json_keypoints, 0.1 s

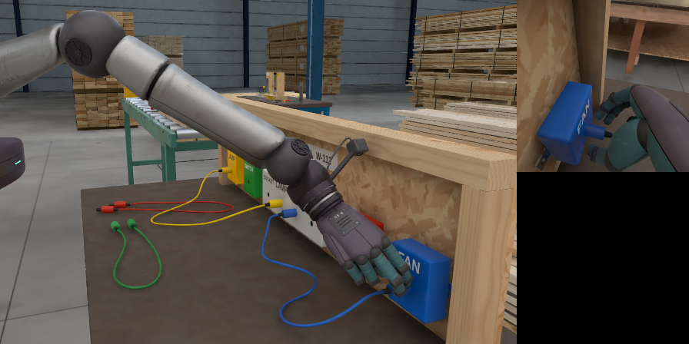R 834 -213 93, 53 12 -84, 24 -97 1, 36, tips 14 21 124, 23 71 125, 6 73 125, -10 41 61, -22 40 55. Base. Camera 602 -849 412, 5 97 -23, 100 -5 0
{"arm": {"points": [771.0, -227.6, 194.3, 827.7, -185.9, 93.2, 840.9, -240.0, 93.7], "thumb": [14.3, 21.3, 123.6], "index": [23.5, 71.2, 124.7], "middle": [5.9, 72.6, 125.3], "ring": [-10.2, 41.3, 60.7], "little": [-22.0, 40.1, 55.0]}, "base": [0.0, 0.0, 0.000]}

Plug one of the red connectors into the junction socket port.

{"arm": {"points": [732.6, -203.2, 217.6, 786.0, -157.7, 116.4, 803.1, -209.6, 116.9], "thumb": [15.1, 22.2, 124.7], "index": [23.4, 71.6, 125.8], "middle": [6.1, 72.6, 125.1], "ring": [-10.2, 39.3, 64.7], "little": [-21.2, 39.3, 58.7]}, "base": [0.1, 0.1, 0.000]}
